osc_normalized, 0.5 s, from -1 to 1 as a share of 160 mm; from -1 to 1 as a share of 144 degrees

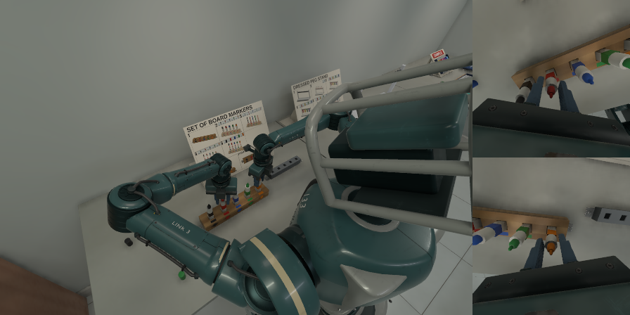R 406 -57 102, 0 0 -100, 36 -93 0, 30. L 404 122 102, 0 0 -100, -57 -82 0, 30. Base. Camera -17 331 811, 59 -38 -71, -54 -84 0

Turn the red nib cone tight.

[0.000, 0.000, 0.000, 0.000, 0.000, 0.001, 0.71, 0.000, 0.000, 0.000, 0.000, 0.000, 0.000, 0.71, 0.000, 0.000, 0.000]
